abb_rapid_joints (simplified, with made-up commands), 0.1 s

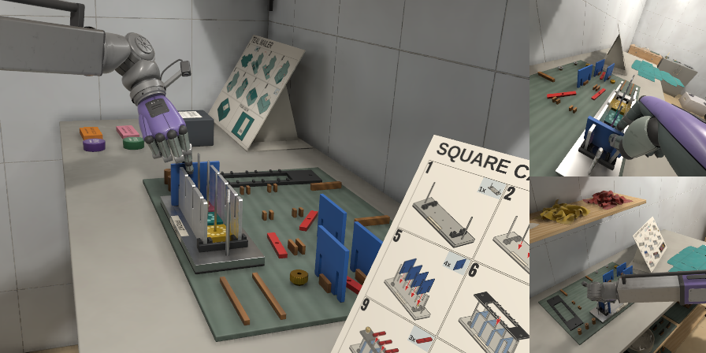R joints -30 82 216 -40 -93 135, 711 226 903, 32 -5 -95, -12 -99 1, 0, tips 16 45 122, 16 60 122, 7 34 73, -8 29 64, -17 30 57. Torso joints 690. Base. Camera 373 -748 1229, 43 84 -32, 90 -44 4
MoveAbsJ [-30.1,81.6,215.8,-39.9,-92.6,135.3], v10, fine, tool0;
g_MoveTo 0.0;
Set_thumb [16.1,45.2,121.7];
Set_index [16.0,60.3,121.9];
Set_middle [6.9,34.3,72.5];
Set_ring [-7.8,28.9,64.3];
Set_little [-16.9,30.5,56.7];
Set_torso [690.4];
Set_base [0.0,0.0,0.0];

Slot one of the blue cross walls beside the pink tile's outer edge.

MoveAbsJ [-30.1,81.2,216.9,-39.8,-92.3,135.5], v50, fine, tool0;
Set_thumb [18.1,66.0,110.8];
Set_index [19.1,41.8,115.8];
Set_middle [7.3,33.7,70.9];
Set_ring [-8.2,29.3,62.8];
Set_little [-16.0,30.5,57.5];
Set_base [-0.1,0.0,0.0];
